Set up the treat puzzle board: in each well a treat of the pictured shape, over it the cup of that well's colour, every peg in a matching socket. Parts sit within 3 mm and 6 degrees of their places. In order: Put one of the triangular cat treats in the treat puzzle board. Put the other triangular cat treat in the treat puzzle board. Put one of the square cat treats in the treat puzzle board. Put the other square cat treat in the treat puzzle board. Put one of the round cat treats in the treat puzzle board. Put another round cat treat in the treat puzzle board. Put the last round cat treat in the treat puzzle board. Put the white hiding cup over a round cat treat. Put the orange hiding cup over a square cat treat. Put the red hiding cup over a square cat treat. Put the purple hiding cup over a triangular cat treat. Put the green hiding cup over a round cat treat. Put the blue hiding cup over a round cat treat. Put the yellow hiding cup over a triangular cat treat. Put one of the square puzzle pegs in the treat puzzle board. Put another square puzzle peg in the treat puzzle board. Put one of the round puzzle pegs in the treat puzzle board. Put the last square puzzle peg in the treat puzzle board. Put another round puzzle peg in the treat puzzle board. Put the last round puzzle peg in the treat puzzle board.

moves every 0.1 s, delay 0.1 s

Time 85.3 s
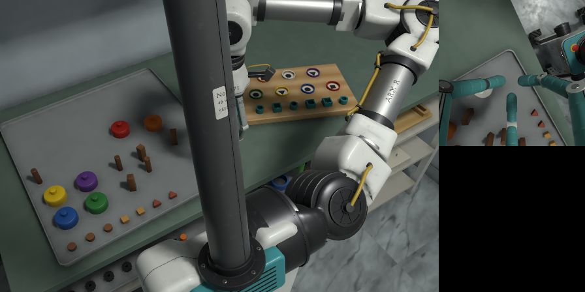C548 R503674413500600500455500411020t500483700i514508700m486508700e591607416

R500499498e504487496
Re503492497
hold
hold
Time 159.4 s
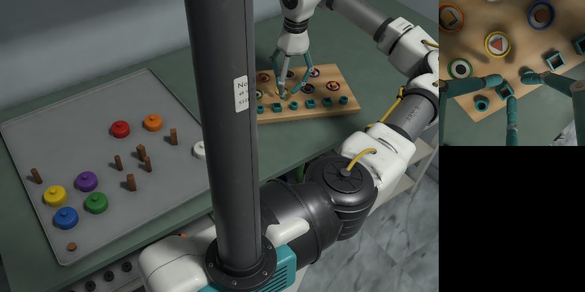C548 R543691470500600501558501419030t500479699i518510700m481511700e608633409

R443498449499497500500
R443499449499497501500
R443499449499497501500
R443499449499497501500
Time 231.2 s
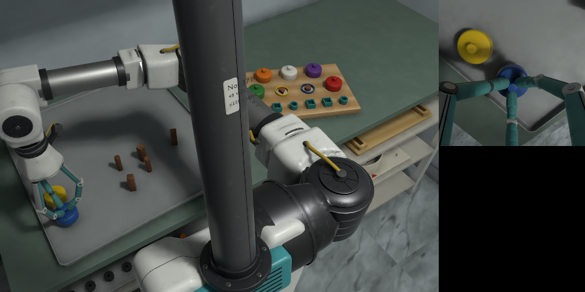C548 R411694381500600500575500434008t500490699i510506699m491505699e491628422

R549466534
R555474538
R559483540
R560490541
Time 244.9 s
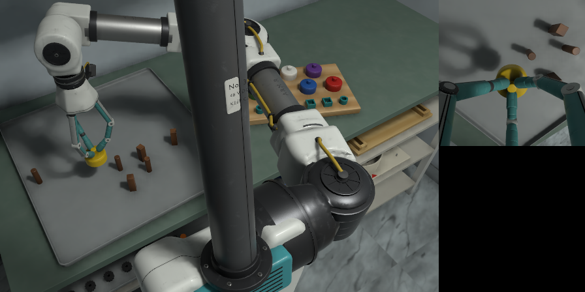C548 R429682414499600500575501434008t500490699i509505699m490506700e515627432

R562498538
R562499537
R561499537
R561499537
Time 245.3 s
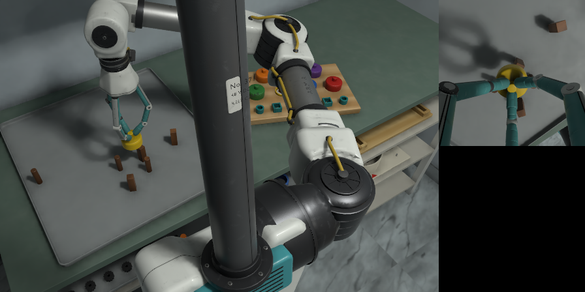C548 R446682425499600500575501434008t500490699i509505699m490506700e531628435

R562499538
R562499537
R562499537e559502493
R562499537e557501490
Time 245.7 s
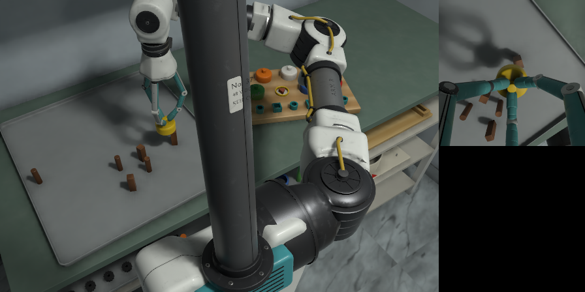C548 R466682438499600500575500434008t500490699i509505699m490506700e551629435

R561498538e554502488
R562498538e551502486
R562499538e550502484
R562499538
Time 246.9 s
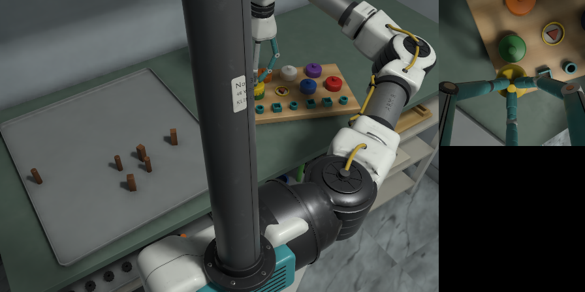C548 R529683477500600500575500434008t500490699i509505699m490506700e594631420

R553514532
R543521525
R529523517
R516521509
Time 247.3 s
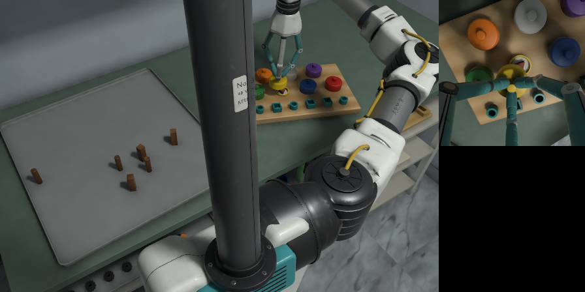C548 R543688485500600500575500434008t500490699i509505699m490506700e598632417

R507514503
R502508500
hold
hold
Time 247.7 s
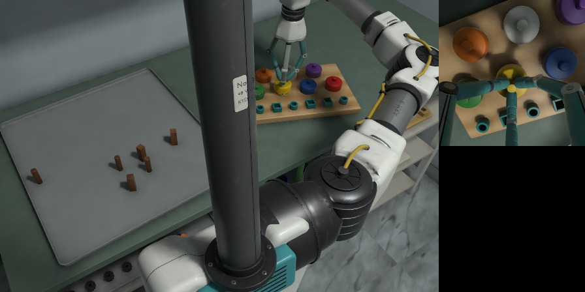C548 R546693487500600500575500434008t500490699i509505699m490506700e599634416

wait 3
R499498498
Re499497501
hold
hold
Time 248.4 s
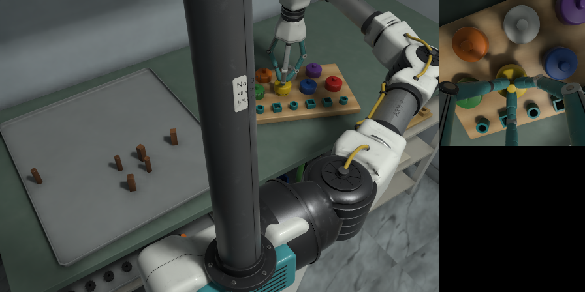C548 R546693487500600500575500434008t500490699i509505699m490506700e599633416

R499498498
hold
hold
R500499499499500500500
R500501500497500501500
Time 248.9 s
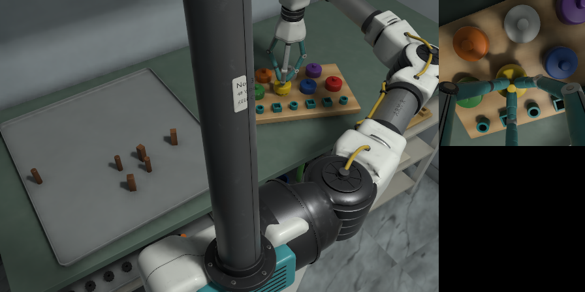C548 R546693487500600500575500434008t500490699i509505699m490506700e599633416

R500503500496500501500
R500504500
R500505499
R500505499
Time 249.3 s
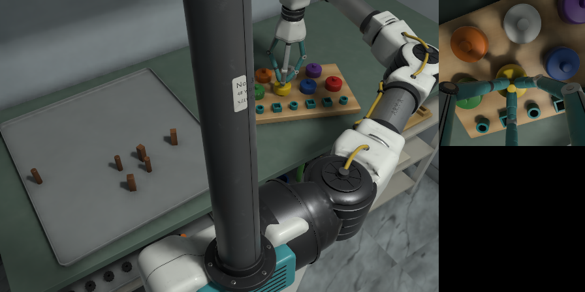C548 R546694487499600497575498434008t500490699i509505699m490506700e598633417

R500505498t500505499i494496498m507495498
Rt500499500i500500501m500500501
Ri501501500m499501500
Rt500499499i501501499m499501499
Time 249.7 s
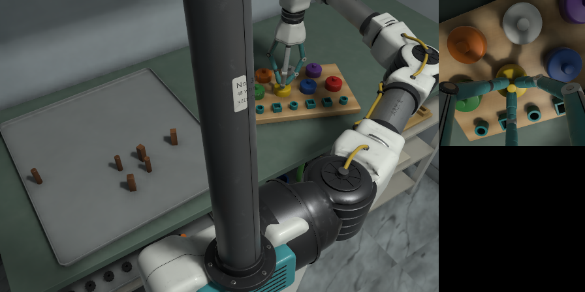C548 R546696487499600496575498434011t500488700i510506700m489506701e598634417

Rt500498500i502501499m498501499
Rt500497500i502501500
Rt500495500i504502500m496502500
Rm498502500
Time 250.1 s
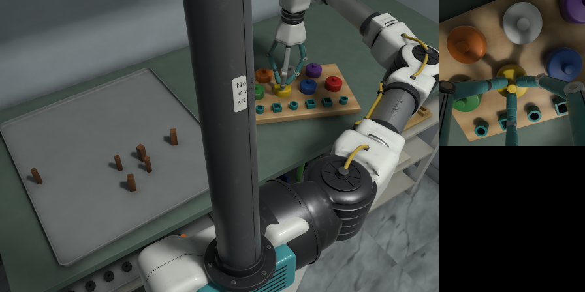C548 R546696487499600496575498434016t500486700i512507699m487507700e598634417

hold
Ri501501500
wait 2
R499492498
R496485497t500497500i503502500m497501500
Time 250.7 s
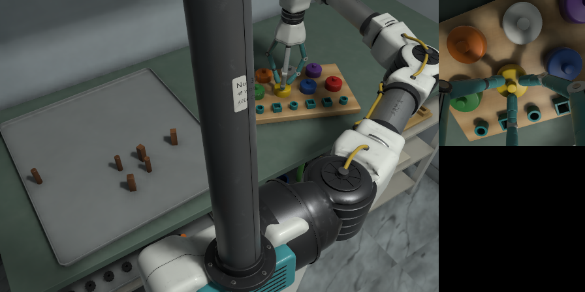C548 R546696487499600496575498434022t500483699i515509699m485509700e598634417

R482478489t500495500i504502500m496502500
R467477479t500496500
R452480470501499500500
R443486464
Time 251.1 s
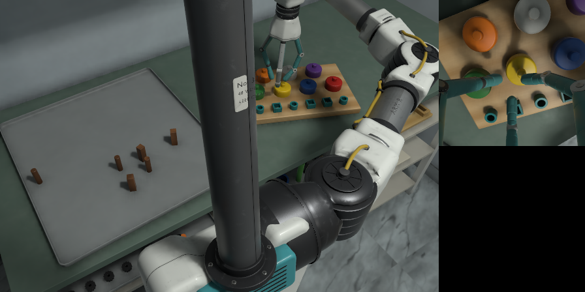C548 R540690484499600497575498434030t500478699i518511699m481511700e597633418

R438491461
R436495459500499500500
R435497459500498500500e474499515
R435498458e471498516
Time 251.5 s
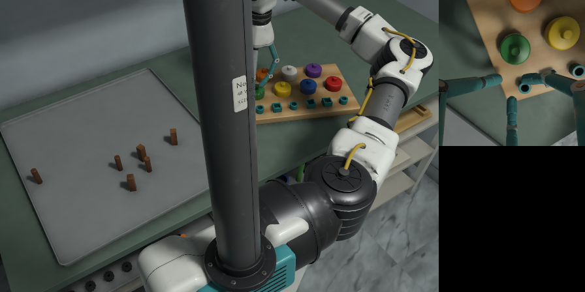C548 R518688470500600498576499435030t500478699i519511699m481511700e590633423

R434499458501498500500
R435499458
R435500459
R435499459500499500500
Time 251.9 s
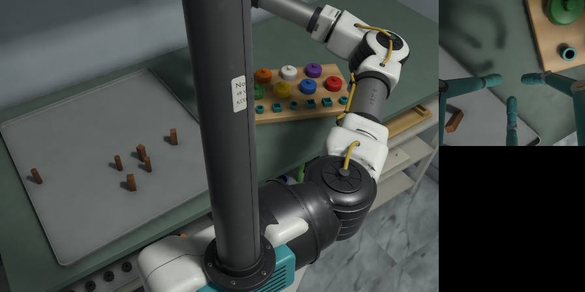C548 R497688458500600499577499436030t500478699i519511699m481511700e578632428

R435501459500499500500
R437502460501499500500
R443503463
R452504469501499501500e462500508
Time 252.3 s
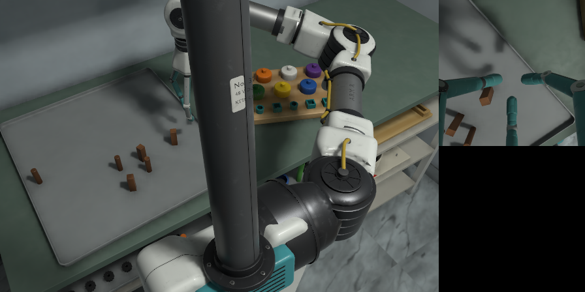C548 R476688446501600500578499437030t500478699i519511699m481511700e562632434

R466506478
R479507486500499501500
R490505492500499500500
hold
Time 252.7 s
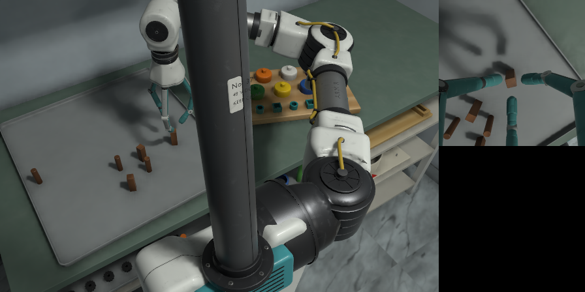C548 R467691440500600500578500438030t500478699i519511699m481511700e555632435

hold
hold
hold
R500505498
R500511498
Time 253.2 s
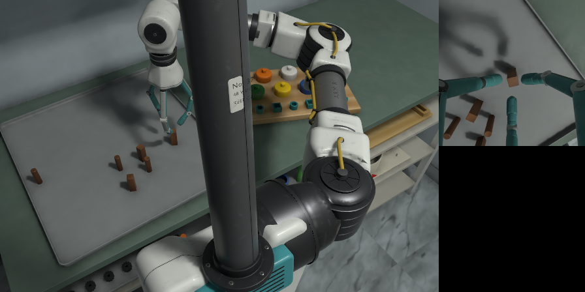C548 R467691440500600500579500438030t500478699i519511699m481511700e554633435

R500517498
R499518499
R500515499
R500511498t500502500i498499500m503498500
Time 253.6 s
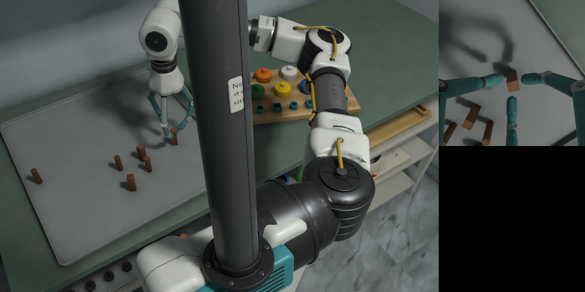C548 R467696440500600500579500438030t500478699i519511699m481511700e555635435

R500506498t500505500i496498500m505497500
R499503499
R499501499t500505500i496498500m505497500
Rt500505500i496498500m505497500
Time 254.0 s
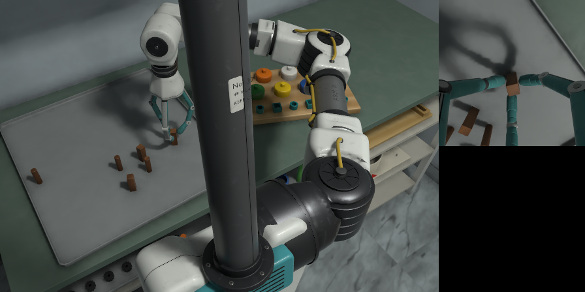C548 R467699440500600500579500438020t500483699i515509699m486508700e555636435

Ri496498500m505497500
Rt500501500i500499500m502499499
Rt500503498i496497498m505497497
hold
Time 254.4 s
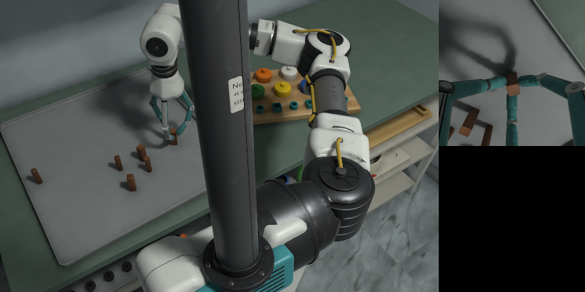C548 R467699440500600500579500438016t500485699i514508700m489507700e555636435

Rt500503499m504497498
Rm503499500
R501495499
R501488499
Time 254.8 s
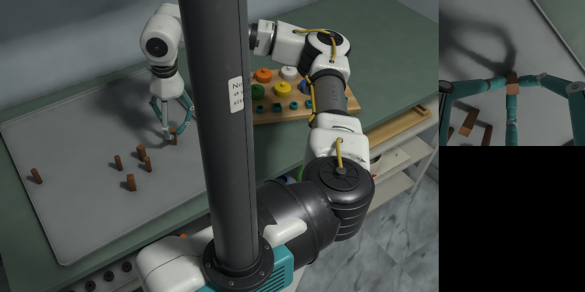C548 R467699440500600500579500438015t500486699i513508699m489505699e555636435

R509478501
R521468505501500500500
R537463509501500499500
R551465513502500498500
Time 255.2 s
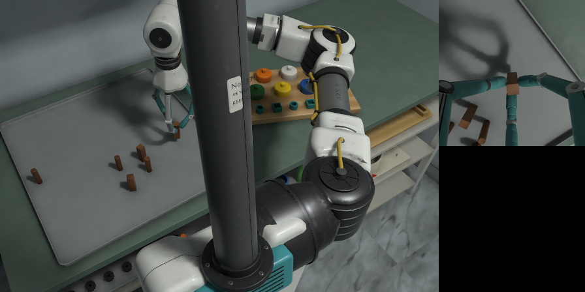C548 R471692441500600500579500438015t500486699i513508699m489506700e557634435

R561471516502499498500
R567480518503499498500
R571487519503499498500e558496478
R572492519503499497500i496496498m503500499e558497475
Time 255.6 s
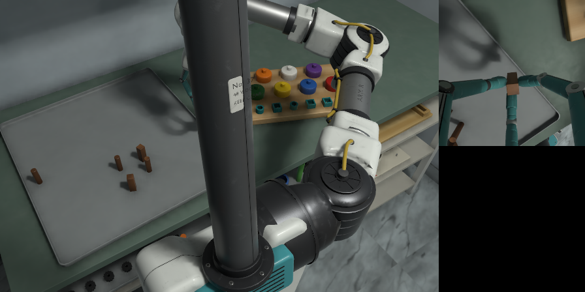C548 R490684447502600503579501439015t500486699i513508699m490506700e572631431

R572496519503499497500
R572498519502499497500
R572499520503499497500
R572499520503499497500
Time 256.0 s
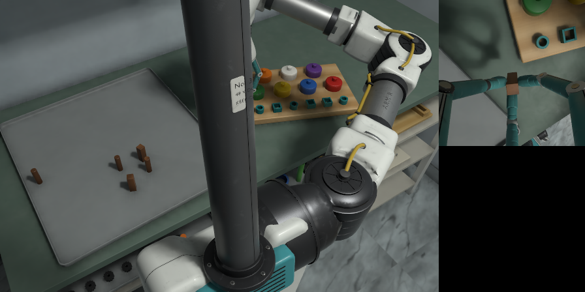C548 R517683455504600506580500440015t500485699i513507699m490506699e595630420

R572499519503499497500
R572498519503499497500
R573499519503499497500
R573500520503499497500
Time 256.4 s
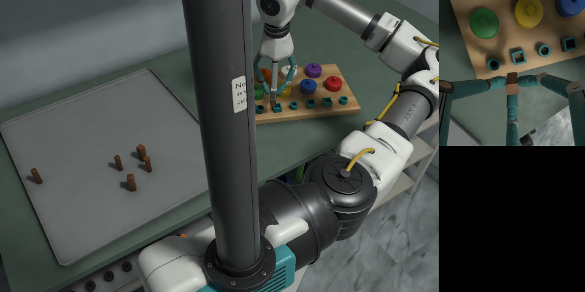C548 R537683460507599509581500441015t500485699i513507699m490506699e605631411

R572501520503499497500
R571503519503499497500
R566506517503499497500
R559510515
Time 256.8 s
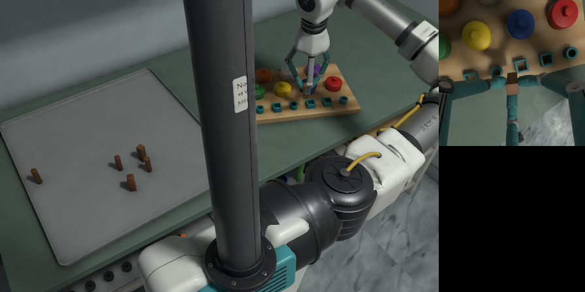C548 R563684468509599512581500442015t500485699i513507699m490506699e618633398

R545512511502499498500t500503499i497497499m501499499
R529512507
R515510503502500499500
hold
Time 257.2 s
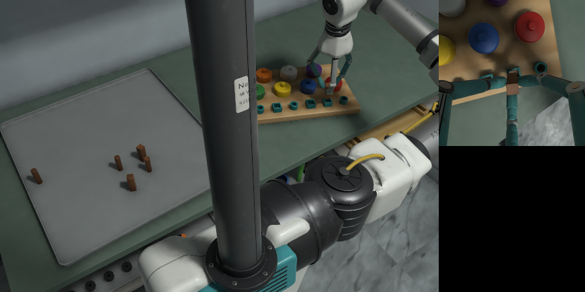C548 R575688471511598514582499442015t500486699i513508699m490506699e621633393

hold
hold
hold
R499500498500493499500
R499500497501487498500
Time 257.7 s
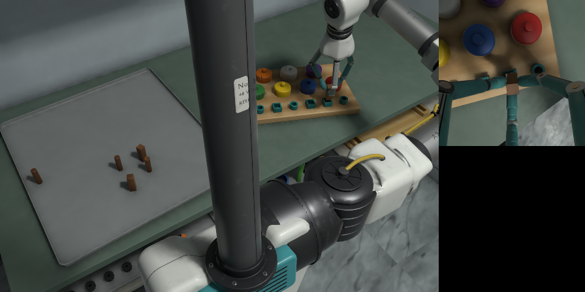C548 R576689472511598515582499442015t500486699i513508699m490506699e622633391

R499502497501487498500
R499502498i496496499
R498503497
R498502497499499501500
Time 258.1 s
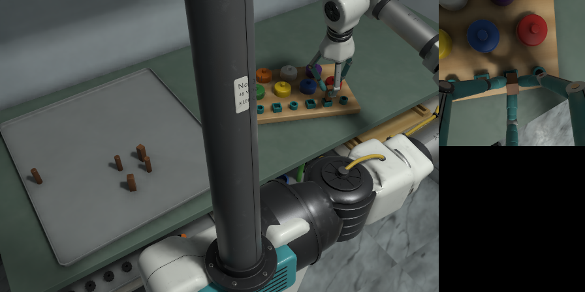C548 R576690471511598517588498453015t500486699i513507699m490506699e623633390

R500502499495500504500
R503502503491500507500
R504504506489500508500
R505505506490500508500
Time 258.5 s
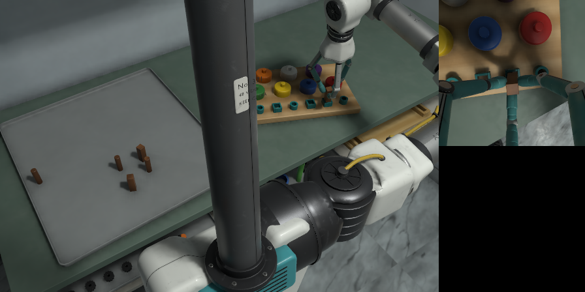C548 R576692471506599511588499453015t500486699i513507699m490506699e622633392

R503506504493500506500
R502505501496500503500
R500504500
R500501499
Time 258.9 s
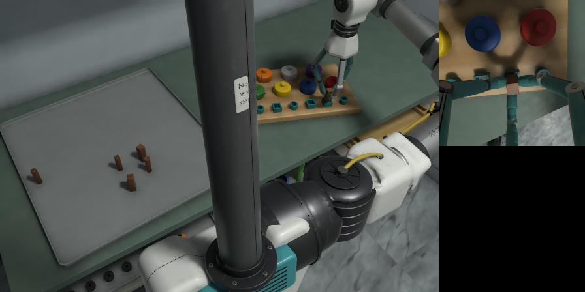C548 R577694472500600503588501453015t500486699i513507699m490506699e621634394

hold
hold
Ri497497499m501499500
R499499499t500501500i499499500
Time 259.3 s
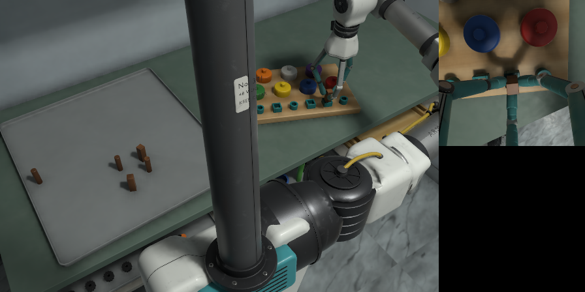C548 R577694473500600503588501453015t500486699i513507699m490506699e621634394

Rt500499500i501500500m499500500
Rt500498500i501501500m499501500
Rt500498500i502501500m498501500
R500499498t500497500i502501500m497502500
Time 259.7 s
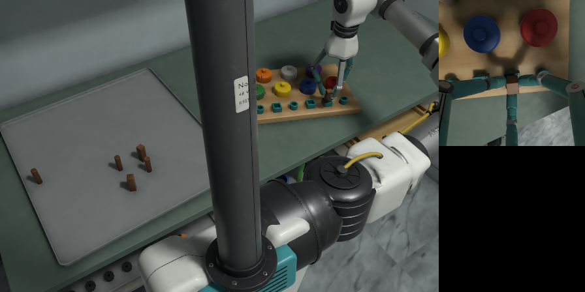C548 R577695473500600503588501453018t500484699i515508700m489506699e621634394

Rt500497500i503501500m495503500
Rt500497500i502501500m495503500
R499497499
R499492499
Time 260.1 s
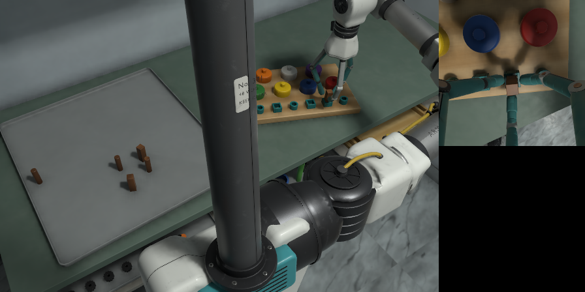C548 R577695473500600503588501453025t500481699i517509700m484509699e621634394

R499483499t500498500i502501500m498501500
R498468498500502500500
R493456496500504500500
R476457490500508500500
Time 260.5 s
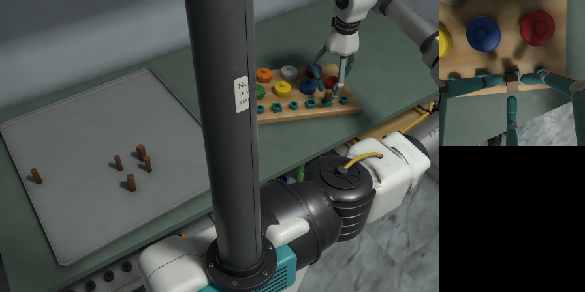C548 R576689472500600503588501452030t500478699i519511700m481511699e620633395

R457467483500511500500e488495517
R441481477500512500500e486496519
R433490474499513500500e483496521
R430496473499513500500e481496523
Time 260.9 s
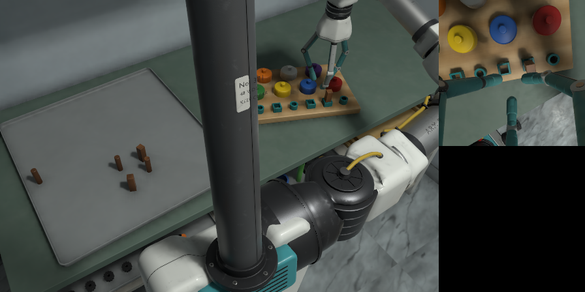C548 R566680469500600503583501444031t500478699i519511700m481511699e617632398

R430498473499514501500
R430498472499514501500
R430498472499514501500
R429498472500514501500
